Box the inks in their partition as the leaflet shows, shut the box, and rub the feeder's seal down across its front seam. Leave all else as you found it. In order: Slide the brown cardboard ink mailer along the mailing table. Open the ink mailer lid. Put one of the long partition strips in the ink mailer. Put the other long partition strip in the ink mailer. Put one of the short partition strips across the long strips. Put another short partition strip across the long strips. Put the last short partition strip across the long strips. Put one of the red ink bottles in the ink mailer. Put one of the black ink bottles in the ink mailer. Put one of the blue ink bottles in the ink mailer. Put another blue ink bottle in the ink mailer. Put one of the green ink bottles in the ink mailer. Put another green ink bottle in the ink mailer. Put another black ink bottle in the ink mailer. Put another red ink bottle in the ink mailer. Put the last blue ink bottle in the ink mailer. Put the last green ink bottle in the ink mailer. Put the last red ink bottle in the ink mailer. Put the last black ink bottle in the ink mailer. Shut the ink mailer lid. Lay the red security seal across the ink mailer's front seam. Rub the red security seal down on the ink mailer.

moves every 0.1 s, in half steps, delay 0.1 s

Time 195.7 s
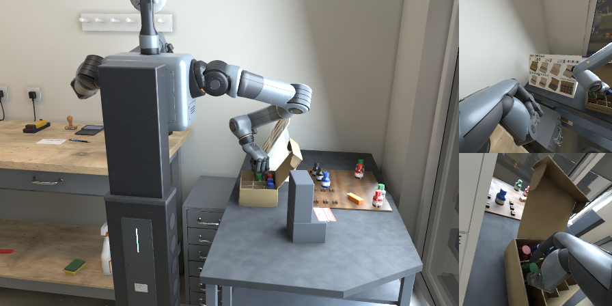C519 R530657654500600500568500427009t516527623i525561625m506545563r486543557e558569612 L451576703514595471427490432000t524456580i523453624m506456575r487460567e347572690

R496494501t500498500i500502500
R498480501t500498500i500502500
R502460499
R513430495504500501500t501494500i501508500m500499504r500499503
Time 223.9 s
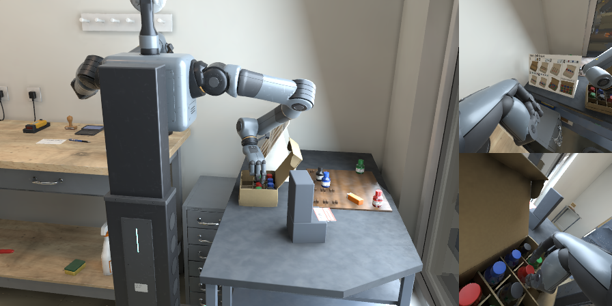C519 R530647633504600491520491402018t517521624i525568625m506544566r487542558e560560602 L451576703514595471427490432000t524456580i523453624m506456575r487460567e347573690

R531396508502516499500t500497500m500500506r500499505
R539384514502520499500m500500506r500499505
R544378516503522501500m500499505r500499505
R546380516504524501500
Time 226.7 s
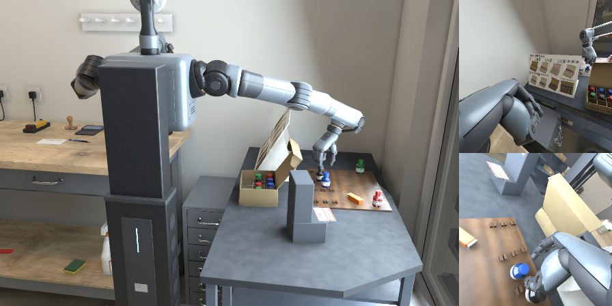C519 R600648660511599509411513456021t517520624i526572625m506544575r487540567e558567614 L451576703514595471427490432000t524456580i523453624m506456575r487460567e347573690

R506524498
R508534497
R506536498
R502526499t500505500i499494500
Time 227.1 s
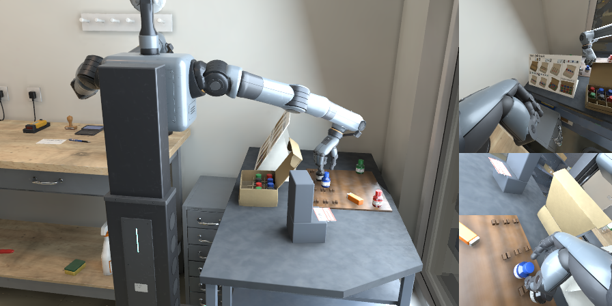C519 R601654659510599509411513456021t517520624i526572625m506544575r487540567e557571618 L451576703514595471427490432000t524456580i523453624m506456575r487460567e347573690

R498512501
Rt500505500i499494500
Rt500504500i499494500
Rt500504500i499494500
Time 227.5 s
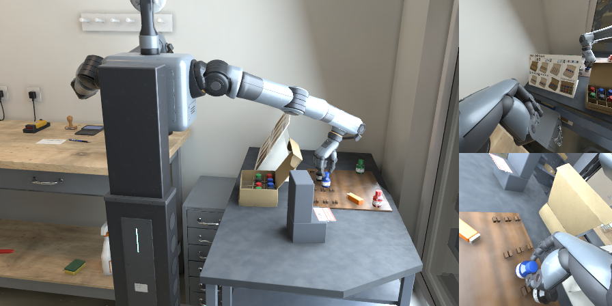C519 R601656659511599509411513456012t517526624i525565625m506544575r487540567e556572619 L451576702514595471427490432000t524456580i523453624m506456575r487460567e347573690

Rt500504500i499493500
Rt501500500i500497499
Rt501504499i500494498m500500499r500500499
Rt501509498i499491497m500500497r500500497
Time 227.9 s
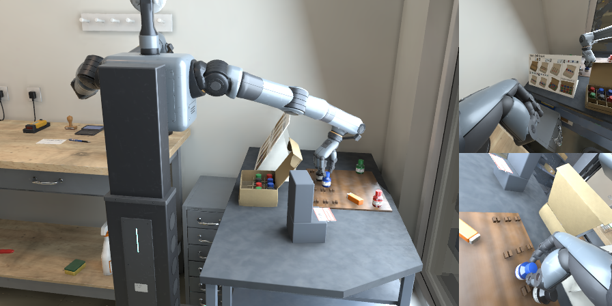C519 R601656659511599509411513456010t517526624i525562625m506544575r487540566e556572619 L451576703514595471427490432000t524456580i523453624m506456575r487460567e347573690

Rt501512497i499490496
R500486500m500500497r500500497
R500464500t502512497i499489496m500500497r500500497
R491434499500496500500m500500497r500500497
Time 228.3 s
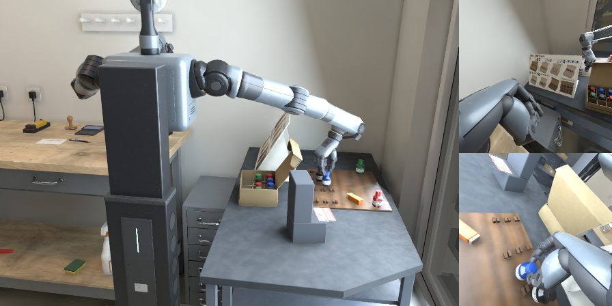C519 R601651659511599509411513456008t516528623i525561625m506544570r487541562e557570617 L451576703514595471427490432000t524456580i523453624m506456575r487460567e347573690

R476404498502486499500m500500497r500500497
R464382496502480499500
R456370496500478500500t503510498m500500497r500501497
R454368497499476503500
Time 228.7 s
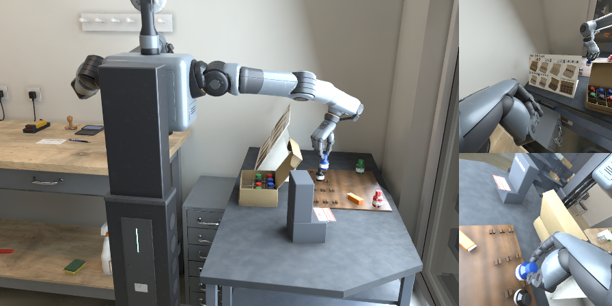C519 R594629659511599511418515445008t516528623i525561625m506544567r487541559e560551605 L451576702514595471427490432000t524456580i523453624m506456575r487460567e347573690

R454370497499474503500m500500497r500501498
R448374497501470502500
R437378497501464502500
R420390496499456503500m500501499r500501499
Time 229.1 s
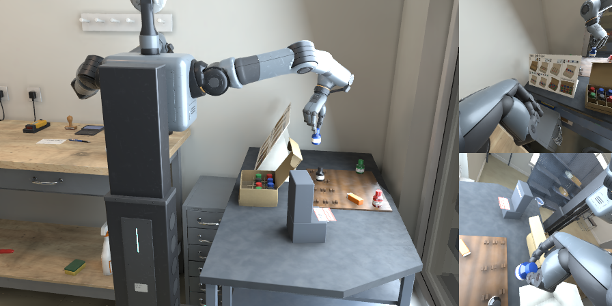C519 R583602658508599513432515428008t516528623i525561625m506544564r487542557e555525601 L452576703514595471427490432000t524456580i523453624m506456575r487460567e347573690

R401408497498446501500
R384438495501436502500
R373470494501428502500
R373506494499428503500
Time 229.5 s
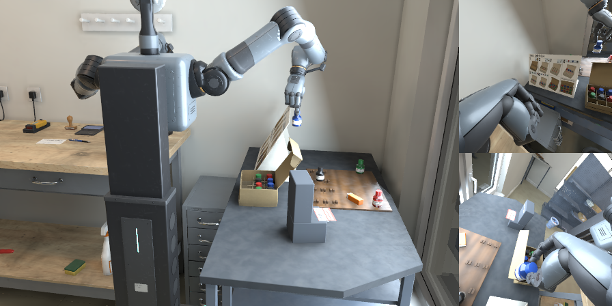C519 R558588657502599514471514405008t516528623i525561625m506545564r486543556e543504599 L451576703514595471427490432000t524456580i523453624m506456575r487460567e347573690

R379538494499430503500
R392566496501438502500
R410586498501448502500
R432588499499460503500
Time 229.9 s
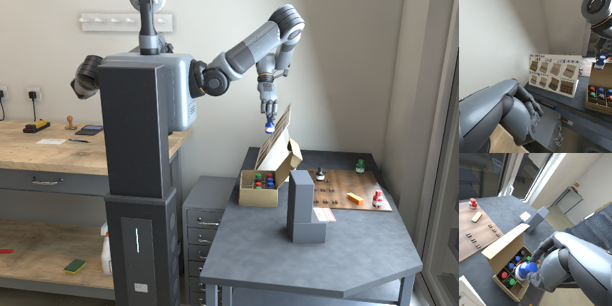C519 R534601656495599513517513402008t516528623i525561625m506545564r486543556e547510602 L451576702514595471427490432000t524456580i523453624m506456575r487460567e347573690

R454576497501474502500e578664500
R472562499503484501500e556664491
R475558500502486499500e529630504
R468564501500484500500
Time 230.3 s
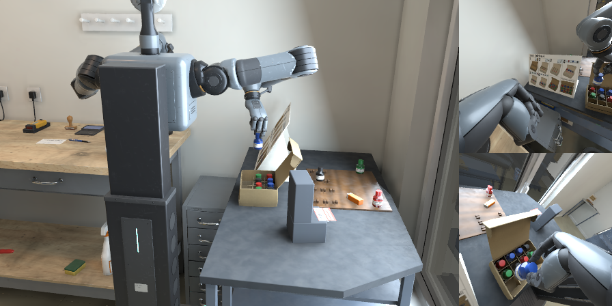C519 R526618655493599512534513407008t516528623i525561625m506545564r486543556e560542602 L452576702514595471427490432000t524456580i523453624m506456575r487460567e347573690

R458582502500480500500
R456594501500478500500
R470580498500484500500e495566521
R484554497502490499500
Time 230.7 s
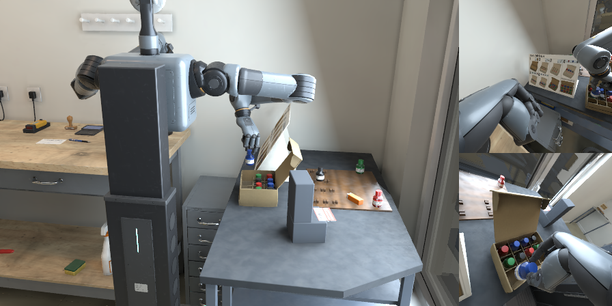C519 R519635656491599510545513412008t516528623i525561625m506545564r486543556e560562607 L451576703514595471427490432000t524456580i523453624m506456575r487460567e347573690

R495526498
hold
hold
hold
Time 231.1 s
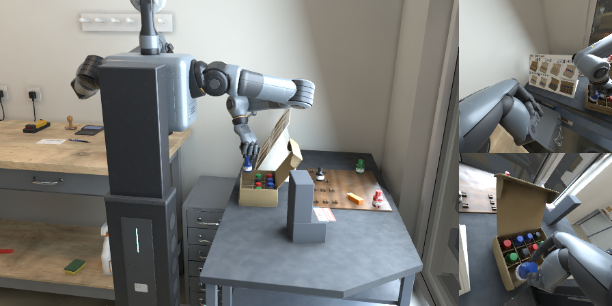C519 R518638655491599511547514413008t516528623i525561625m506545564r486543556e559564608 L451576702514595471427490432000t524456580i523453624m506456575r487460567e347573690

hold
hold
R500502500
R501516497497500499500
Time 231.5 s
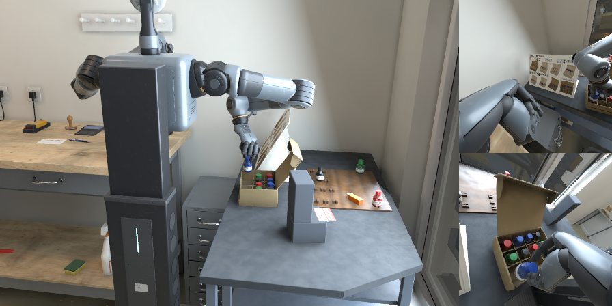C519 R518639655491599511547514413008t516528623i525561625m506545564r486543556e559564608 L451576702514595471427490432000t524456580i523453624m506456575r487460567e347573690

R503534497496500499500
R502546499
R502550499
R501550497
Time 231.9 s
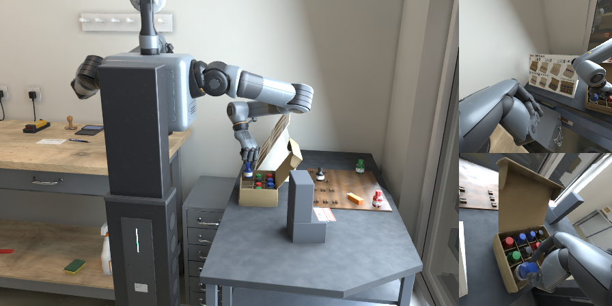C519 R519649655491599509547512412008t516528623i525561625m506545564r486543556e558569609 L451576703514595471427490432000t524456580i523453624m506456575r487460567e347573690

R502550495
R501542496
R499530498t502509498i499492498
R499514503t501503499i500497499
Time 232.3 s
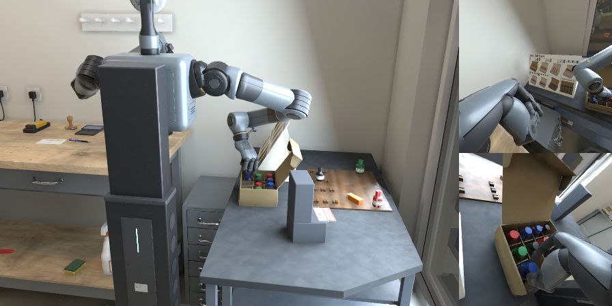C519 R519657654491599509547512412009t516528623i525562625m506545564r486543556e557574609 L451576703514595471427490432000t524456580i523453624m506456575r487460567e347573690

Rt500499500i500501500
R497500503t500498500
R497496503t500498500i500502500
R499480503t500498500i500502500
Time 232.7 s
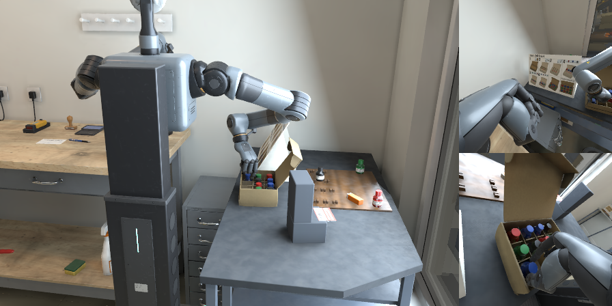C519 R519656655491599509547512412012t516525623i525564625m506545564r486543556e556575609 L451576703514595471427490432000t524456580i523453624m506456575r487460567e347573690

R503460501
R520434502499498498500t501494500i501508500m500499504r500499503
R540410500502496499500t501496500m500500506r500498506
R559396500502492499500m500500506r500497507
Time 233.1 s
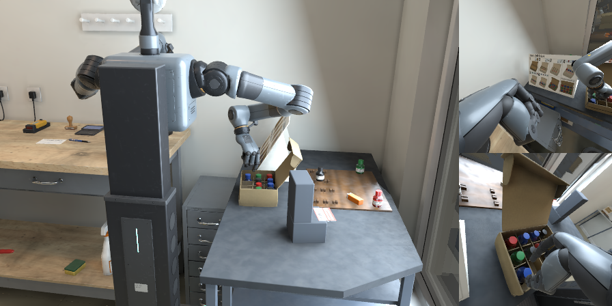C519 R524640655492599510549513414020t517521623i526571625m506544568r487541561e559563607 L451576703514595471427490432000t524456580i523453624m506456575r487460567e347573690

R572390500503490501500m500500506r500499506
R570396501503492501500m500499505r500500504
R562404501500492500500
R561404504500492500500m500500502r500500502e442330493
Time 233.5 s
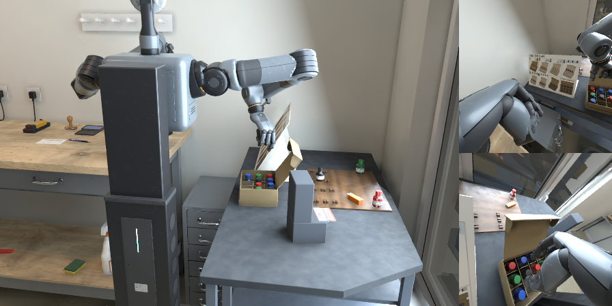C519 R539618656491599510555514417020t517521623i526572625m506543574r487540566e557530602 L451576702514595471427490432000t524456580i523453624m506456575r487460567e347573690

R570394507502490499500e422340483
R583388513501488497500
R590394521500482494500
R594414539496474489500
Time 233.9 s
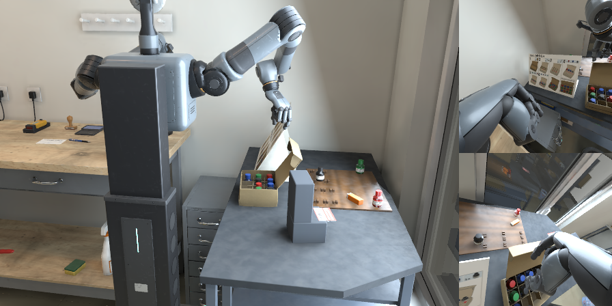C519 R557595660493599510564512424021t517521623i526572625m506544575r487540567e543504597 L451576702514595471427490432000t524456580i523453624m506456575r487460567e347573690

R597446565492466484500
R586480575489464481500
R564506562492472484500
R548520545497480486500
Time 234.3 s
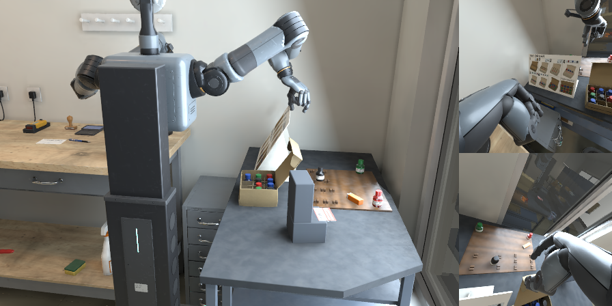C519 R573592674502600503580500441021t517521623i526572625m506544575r487540567e550514602 L452576703514595471427490432000t524456580i523453624m506456575r487460567e347573690

R542520536500482487500
R543520531500484487500
R562536537502484487500
R591554548505482485500
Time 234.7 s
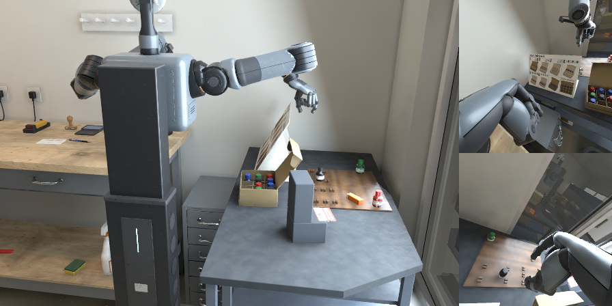C519 R583596680509600503586494450021t517521623i526572625m506544575r487540567e559537603 L451576702514595471427490432000t524456580i523453624m506456575r487460567e347573690

R610568546509482488500
R616572535514484491500
R619572524516486492500
R621572519516490492500
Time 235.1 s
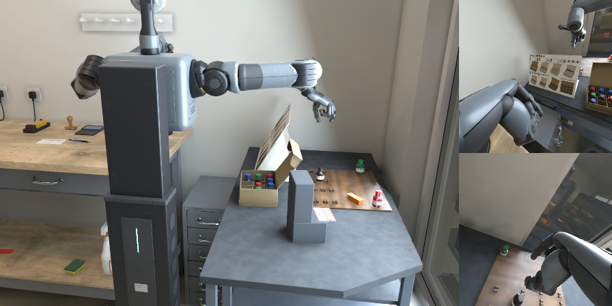C519 R611612689514598514592492461021t517521623i526572625m506544575r487540567e560549606 L451576703514595471427490432000t524456580i523453624m506456575r487460567e347573690

R621572519519490493500e498566520
R619574519520490495500e495570527
R617574520517490494500
R613570519517492494500
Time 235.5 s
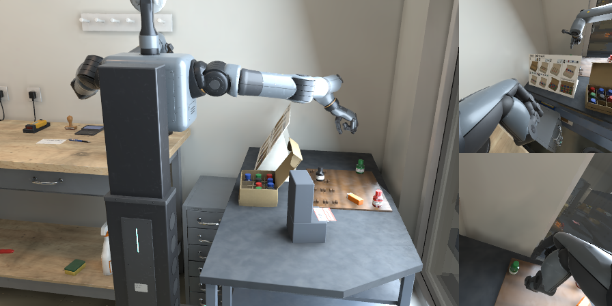C519 R634625693515596525594494466021t517521623i526572625m506544575r487540567e559563613 L451576703514595471427490432000t524456580i523453624m506456575r487460567e347573690

R590558515515494495500
R560542508509494495500
R532524506505496496500
R510512503
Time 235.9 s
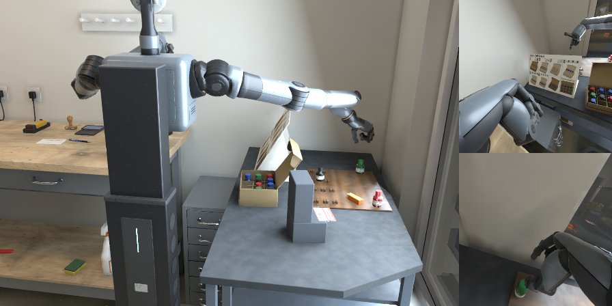C519 R649634696515593532595495470021t517521623i526572625m506544575r487540567e556569626 L451576703514595471427490432000t524456580i523453624m506456575r487460567e347573690

hold
hold
hold
hold
